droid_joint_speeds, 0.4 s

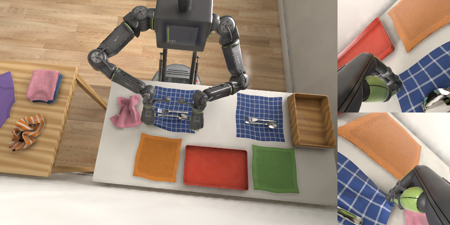R joints 88 38 -106 107 46 -66 84, 520 -124 36, -1 0 -100, 100 0 -1, 0, tips 12 53 123, 21 50 125, 3 54 127, -12 47 122, -28 49 109. L joints 47 29 -54 106 25 -89 54, 522 117 34, 0 1 -100, -100 0 0, 0, tips 16 -45 124, 22 -52 126, 6 -47 125, -12 -48 121, -27 -50 110. Torso joints 371. Base. Camera 784 3 1125, -29 -3 -96, -10 99 0

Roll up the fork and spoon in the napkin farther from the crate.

[0.03, 0.03, 0.02, 0.11, 0.02, -0.07, 0.03, 1.00, 0.000, 0.000, 0.000, 0.000, 0.000, 0.000, 0.000, 0.000, 0.000, 0.000, 0.000, 0.000, 0.000, 0.000, 0.000, 0.01, 0.02, 0.02, 0.11, 0.02, -0.09, 0.03, 1.00, -0.001, 0.002, 0.000, -0.001, -0.001, 0.000, -0.003, -0.001, -0.001, 0.000, 0.000, 0.000, 0.000, 0.000, 0.000, 0.000, 0.000, 0.000, 0.000]
